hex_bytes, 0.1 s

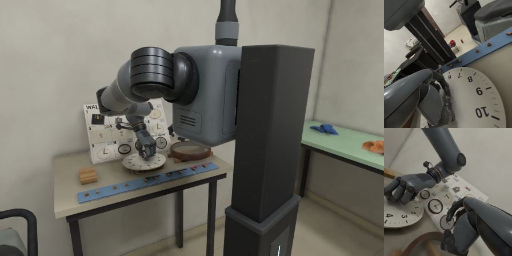R -77 375 1126, -36 91 22, -78 -42 46, 8, tips 17 29 108, 25 63 108, 6 44 75, -13 40 66. L -213 447 1020, 0 100 -1, -72 0 69, 5, tips 18 -30 107, 25 -60 109, 6 -44 69, -13 -41 62. Base. Camera 483, 0 27 96, 100 -1 0

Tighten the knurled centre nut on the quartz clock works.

800800800800800800EA98008008008008008008008008008008008008008008007F37FC8A9FFF800800800800800800800800800800800800800800800
